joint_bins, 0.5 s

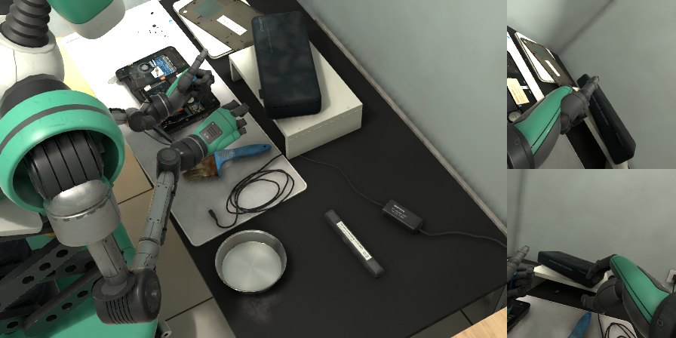R joints 29 23 -55 105 111 36 -69, 533 52 146, 57 48 -67, 79 -7 61, 32, tips 15 23 125, 24 70 125, 6 70 125, -10 40 66, -21 39 59. L joints 8 8 -12 91 40 30 56, 572 177 129, 84 -54 2, -54 -84 -2, 0, tips 67 -94 80, 23 -42 60, 6 -41 60, -12 -35 47, -29 -43 56. Torso joints 6. Camera 126 -988 1412, 24 56 -79, 88 -47 -6

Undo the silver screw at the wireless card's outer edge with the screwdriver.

128 128 128 128 127 128 129 84 128 128 128 128 128 128 128 128 128 128 128 128 128 128 128 145 205 82 130 113 130 198 0 128 128 128 128 128 128 128 128 128 128 128 128 128 128 128 128
